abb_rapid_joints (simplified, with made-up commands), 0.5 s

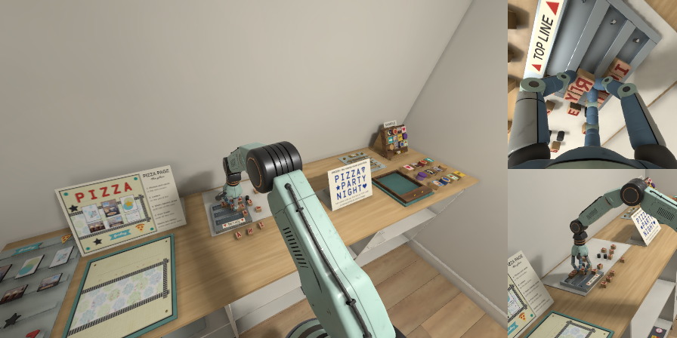R joints -4 50 74 5 48 2, 618 62 63, 4 8 -100, 100 -2 4, 19, tips 0 -35 146, 8 5 146, -8 5 146. Torso joints 311. Base. Camera 49 177 736, 73 -30 -62, -38 -93 0
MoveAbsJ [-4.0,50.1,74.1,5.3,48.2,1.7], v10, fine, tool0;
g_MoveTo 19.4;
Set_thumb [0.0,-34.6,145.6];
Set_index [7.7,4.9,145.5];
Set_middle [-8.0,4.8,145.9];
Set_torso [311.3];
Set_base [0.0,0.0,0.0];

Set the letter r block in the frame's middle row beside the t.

MoveAbsJ [-4.0,51.2,74.0,5.4,47.1,1.6], v30, fine, tool0;
g_MoveTo 4.7;
Set_thumb [0.0,-26.0,143.5];
Set_index [6.4,-0.3,144.2];
Set_middle [-6.5,-0.7,144.4];
